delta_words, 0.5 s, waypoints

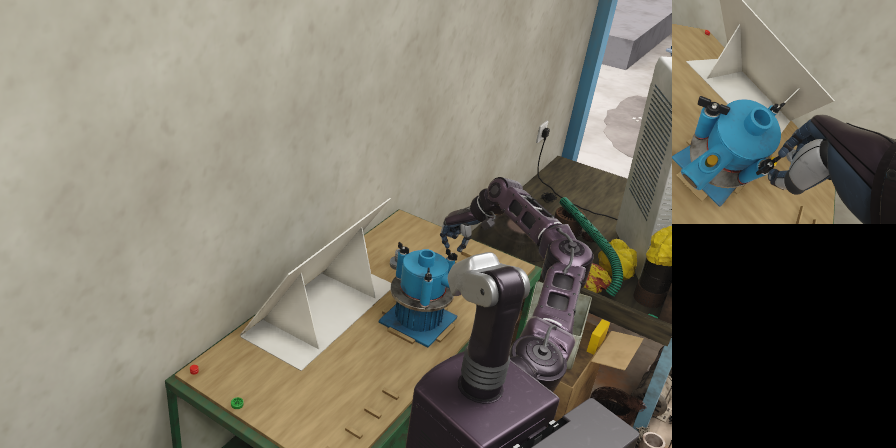R 335 1005 1471, 1 100 -1, -87 1 49, 10, tips 13 24 104, 13 55 105, 5 37 62, -9 34 55, -18 33 50. Base. Camera 1238, 2 54 84, 100 -5 0

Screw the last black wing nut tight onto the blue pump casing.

R left 2 down 20 tipaway 1 ccw 12 close 5t500504500i500497501m500500501r500500500l500500501 B500500500
